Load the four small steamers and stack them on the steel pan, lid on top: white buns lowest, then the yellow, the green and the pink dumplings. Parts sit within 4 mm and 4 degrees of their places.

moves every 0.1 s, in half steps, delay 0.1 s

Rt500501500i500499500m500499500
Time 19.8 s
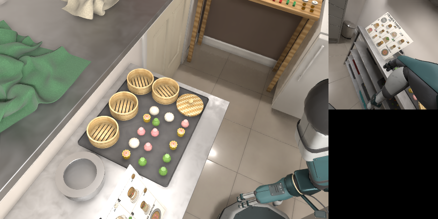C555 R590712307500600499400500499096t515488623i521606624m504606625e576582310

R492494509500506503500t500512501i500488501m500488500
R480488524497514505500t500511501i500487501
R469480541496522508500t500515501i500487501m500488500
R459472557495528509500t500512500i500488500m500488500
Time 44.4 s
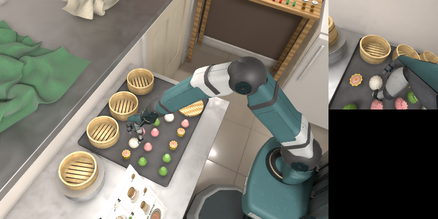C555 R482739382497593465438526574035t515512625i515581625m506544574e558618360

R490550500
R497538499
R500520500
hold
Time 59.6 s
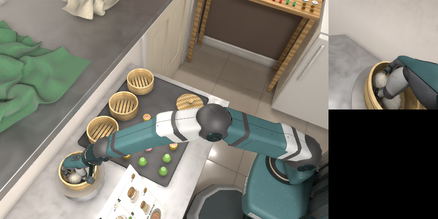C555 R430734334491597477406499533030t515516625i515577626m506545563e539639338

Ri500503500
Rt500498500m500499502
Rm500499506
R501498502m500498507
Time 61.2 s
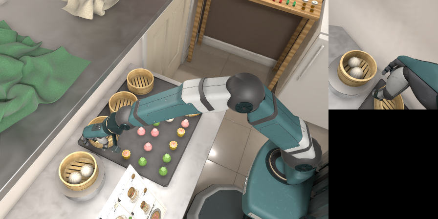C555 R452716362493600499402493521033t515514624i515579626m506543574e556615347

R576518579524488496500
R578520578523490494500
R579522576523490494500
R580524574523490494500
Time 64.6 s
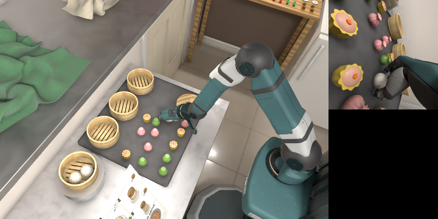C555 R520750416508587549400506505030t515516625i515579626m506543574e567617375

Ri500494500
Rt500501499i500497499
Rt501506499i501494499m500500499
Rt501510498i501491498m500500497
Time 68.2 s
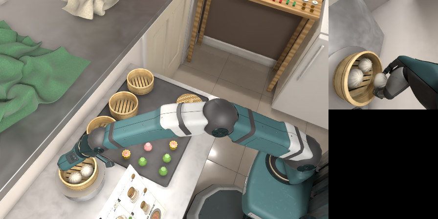C555 R428721345478587544417507445027t515518624i515575626m506544564e542634338

R500504500
R500524500
R500546500
R500552500
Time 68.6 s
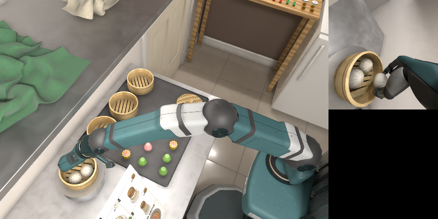C555 R429724345478587544417507445027t515518624i515575626m506544564e541636338

R500546500
R500532500
R502522499
R500510500
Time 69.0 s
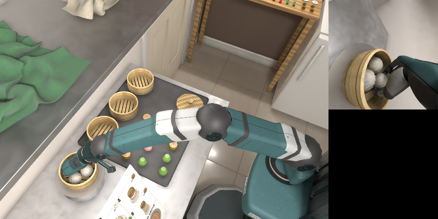C555 R428733345478587544417507445027t515518624i515575626m506544564e539640339

hold
R500500500
hold
Rt499507499i501493499m500501499
Rt500502500i501498500m500500499
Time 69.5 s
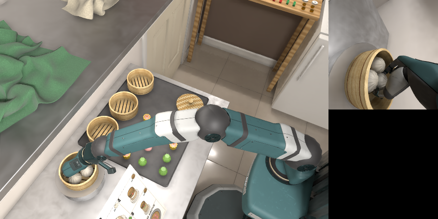C555 R428734345478587544417507445027t515518624i515575626m506545564e539640338

Rt500499500i500501500m500499500
Rt501497500i500503500m500499501
Rt500496500i499504500
Ri500503500
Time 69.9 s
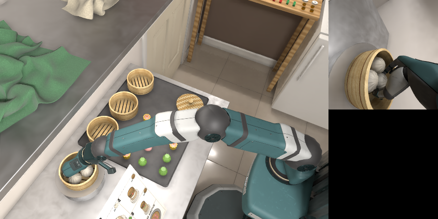C555 R428734345478587544417507445031t515515624i515578626m506544564e539640338

Rt500498500i500503500m500500502
Ri500501500m500500506
Rt500501500
R501490502m500500506
R501478502m500500505
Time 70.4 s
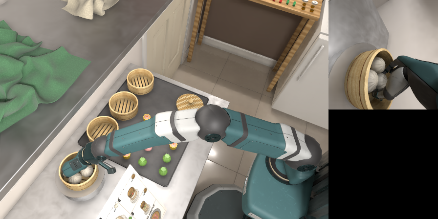C555 R428734345478587544417507445033t515514624i515580626m506544569e539640338

R500462500497502499500
R498452501493506497500m500500503
R497450507488514494500
R495456513484520491500
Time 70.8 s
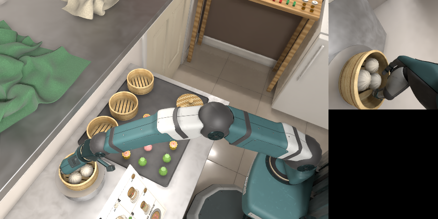C555 R428726345480589542415506448032t515514624i515580626m506544574e540636339

R493462517482524491500
R494464519482524491500
R494468516485520493500
R494472516491514494500
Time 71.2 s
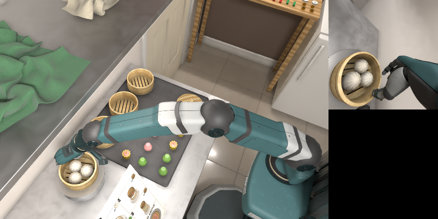C555 R428718348493594533408506462032t515514624i515580626m506544574e540637341

R496484512495508496500
R499494506
hold
hold
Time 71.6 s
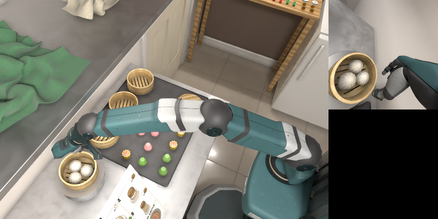C555 R427715349496595530406507466032t515514624i515580626m506544574e540638341

hold
Rt500497500i501504500m500500504
Rt500489501i503512501m499501520
Rt500480500i505517500m498522541
Rt501478499i506521499m498555546
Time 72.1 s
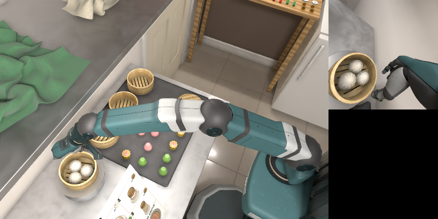C555 R427715350496595530406507466048t515505625i517591627m505545595e540638341

Rt501483498i504515498m499554531
R500500500i502509498m500539510
Rm500520500
hold
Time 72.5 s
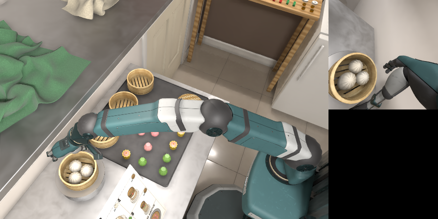C555 R427715350496595530406507466096t516488623i521605624m504600625e540638341

hold
R504502517498506501500t499504501i500497501m500498500
R508506533496512501500t499516501i500484501m500488500
R511506544488520501500i500484501
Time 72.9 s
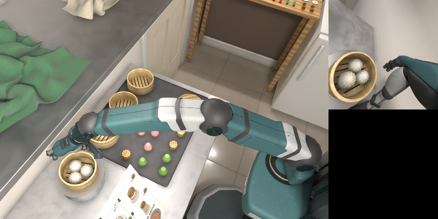C555 R428716353497596529405506470094t515493624i521601625m504602625e540637343

R511506544486528500500t500513500i500487500m500488500
R510506542481532501500t500511500i500489500m500488500
R508506540481532501500t500513500i500487500m500488500
R508504540481532501500t500514500i500488500m500488500
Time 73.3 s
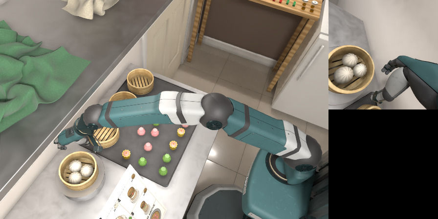C555 R430717361502599517400503491060t515510625i521583625m504586625e541637347

R509504538481532501500t500511500i500488500m500488500
R509506538482532502500t500509500i500488500m500488500
R510506539482532502500t500509500i500489500m500488500
R510506539482532502500t500509500i500495500m500489500
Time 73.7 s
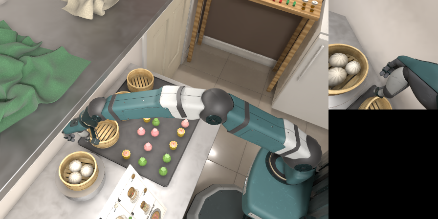C555 R432718368503600503401502514033t515522625i521568625m504572626e542637351

R510506539482532502500t500503500i500497500m500494500
R510506539482532502500t500504500m500496500
R510506539482532502500t500502499i500496499m500499499
R512506538482532502500t500502500i500499500m500499500
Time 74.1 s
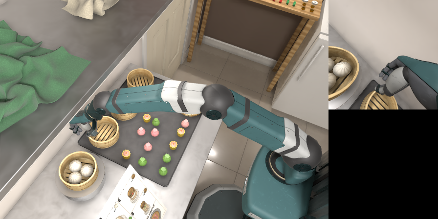C555 R434720375500599490407504536022t515528624i521565625m504565625e543636354

R512506538482532502500t500501500
R512506538482532502500
R512508538482532502500
R512508538482532502500
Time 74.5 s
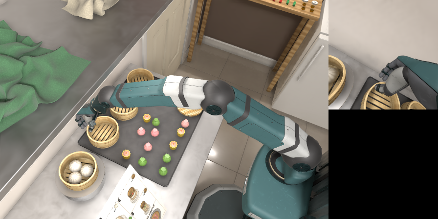C555 R436721382495597477418509556021t515529624i521564625m504565626e544636358

R511508541483532504500
R512508538483532504500
R512508538483532504500
R513508537483532504500
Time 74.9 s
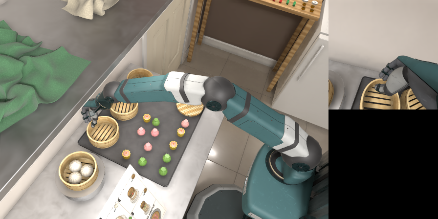C555 R438723390485594468433515573021t515529624i521564625m504565626e545636361

R513510537483532504500
R512510538483534504500
R512510538483534504500
R515514543483532504500
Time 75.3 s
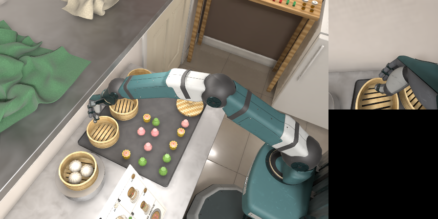C555 R440724397474588461452523584021t515529624i521564625m504565626e545637365

R516518547486530505500
R514522541491522504500
R509524530
R504516517500504500500
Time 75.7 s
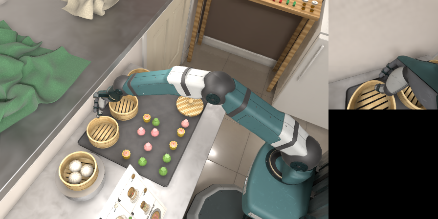C555 R442729405465585460465528589021t515529624i521564625m504565626e546639368

R502506506
hold
hold
R501520502
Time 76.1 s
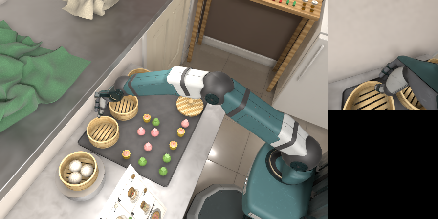C555 R442729406465585460465528590021t515529624i521564625m504565626e546640369

R501542502
R500552500
R498546501500500500500
R500536500
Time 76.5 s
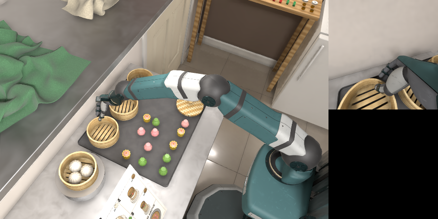C555 R442739406465585460465528590021t515529624i521564625m504565626e544645370

R500524500
hold
hold
hold
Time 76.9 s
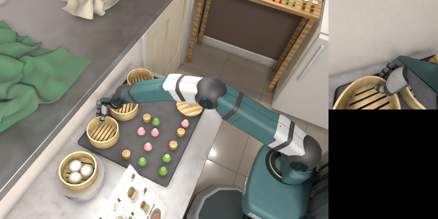C555 R442742406465585460465528590021t515529624i521564625m504565626e543647370

hold
Rt500505500i500495500m500494500
hold
Rt500505500i500494500m500494500
Rt500505500i500494500m500494500
Rt500505500i500494500m500499500
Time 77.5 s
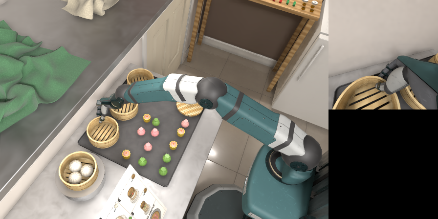C555 R442742406465585460465528590010t515534624i521559626m504559626e543647370

Rt500505500i500494500m500500499
Rt500505500i500494500
Rt500503500i500498500
Rt500505498i500495498m500497500
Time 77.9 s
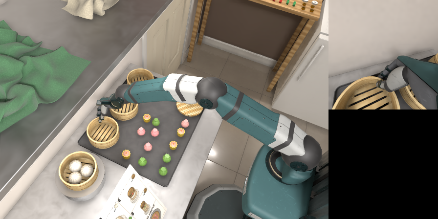C555 R442742406465585460465528590003t515538625i521554627m504558625e543647370

R500502500t501511496i499491496m500495499
Rt502516493i499490495m500494498
Ri499492496
R502494499i499494496
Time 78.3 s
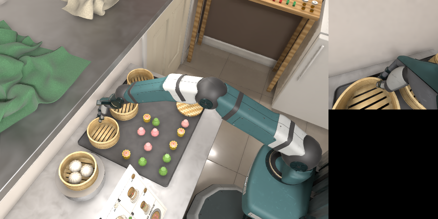C555 R442742406465585460465528590000t514537624i521550626m504554624e543647370

R500480500t503516494
R499458498i500493496
R496438498
R490420492500498500500
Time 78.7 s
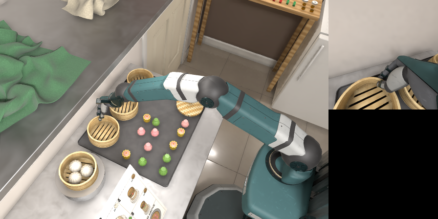C555 R442736406465585460465528590000t514539624i521553625m504555625e545643369

R481406486
R470404470499494498500
R457412455499490498500
R449430436500488500500
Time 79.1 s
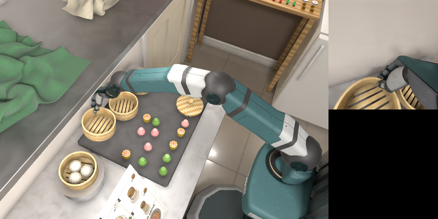C555 R437717402467585459463528588000t514539624i522552625m504556625e545638366

R446448421500486500500t504514495
R449462409500486500500
R455474400500486500500
R465484393500484500500
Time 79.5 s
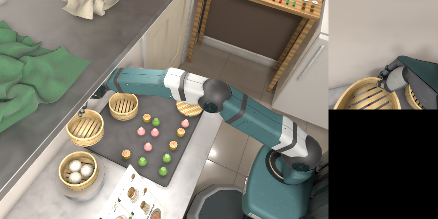C555 R427707385471585456454528584000t515539624i522552625m504556625e541641358

R474492389500484500500
R485498394500486500500
R496504403500486500500
R503508423500490500500
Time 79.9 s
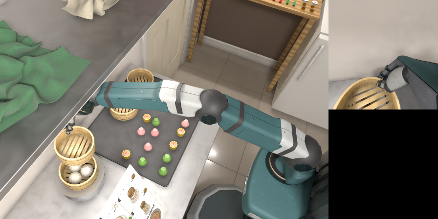C555 R422706364476585453445528579000t515539624i522552625m504556625e540640350

R507516447500494500500
R506516469500496500500
R504508485
hold
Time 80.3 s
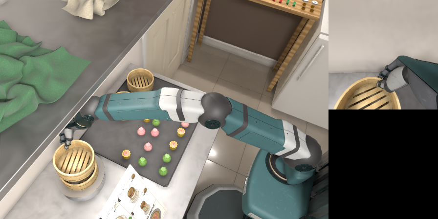C555 R424709354478585452441528576000t515539624i522552625m504556625e540638347

hold
hold
R497512499
R496524501t505514495i498491496m500496498
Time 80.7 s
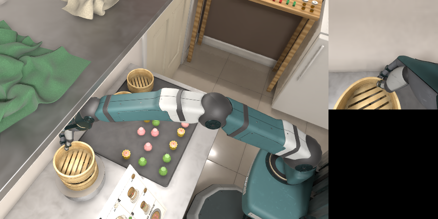C555 R424709354478585452441528576000t515539624i522552625m504556625e540638347

R497528499
R500524500
R502520499
R500516500
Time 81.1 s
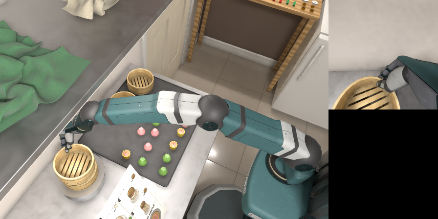C555 R423714354479585452441528576000t515539624i521553625m504555624e539641347

R500508500
hold
hold
hold
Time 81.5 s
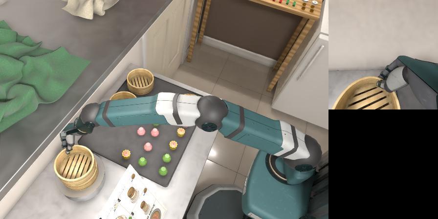C555 R423716354479585452441528576000t515539624i521553625m504555624e539641347

hold
R503502501
R504502502501500502500
hold
hold
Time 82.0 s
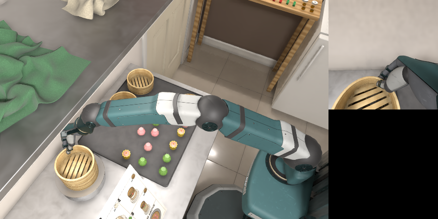C555 R424716354478585452441527576000t515539624i521553625m504555624e539641347

hold
hold
Rt503511496i500493497m501498499
Rt501504499i500498499m500499500
Rt500499500i500501500m500501500
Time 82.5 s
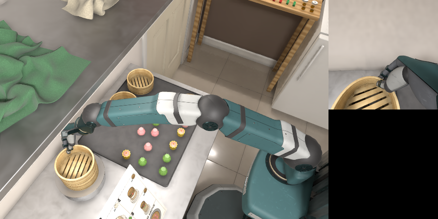C555 R424716354478585452441527576000t515539624i521553625m504555624e539641347

Rt500497500i499503500m499503500
Rt500495500i500505500m500505500
Rt500493500i500509500m500507501
Rt500495500i500507500m500505501
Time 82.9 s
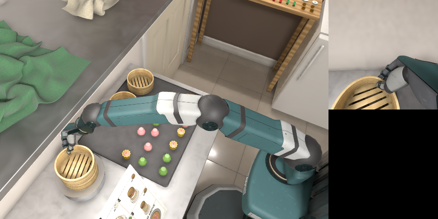C555 R424716354478585452441527576008t515535624i521557625m504559624e539641347

Ri500504500
hold
R500490500
R501478502m501500500
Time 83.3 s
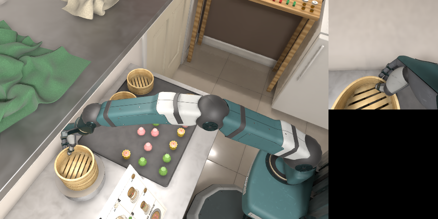C555 R424716354478585452441527576016t515531624i521562625m504562625e539640347

R503460505
R508450509
R518450522500504500500
R527458532500506500500
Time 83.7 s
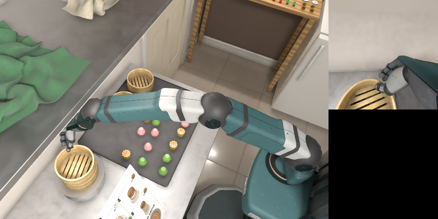C555 R425708355478585452441527576016t515531624i521562625m504562625e542635348

R525468533500506500500
R520480525500504500500
R510492515
R503496505
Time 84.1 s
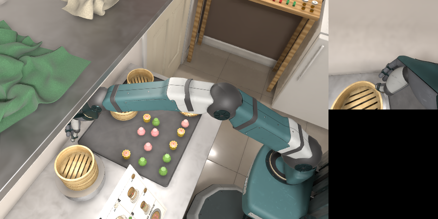C555 R429702361476585453444527578016t515531624i521562625m504562625e546629349

hold
hold
hold
Rt500495502i500507502m500497498
Rt500483503i499521503m500486486
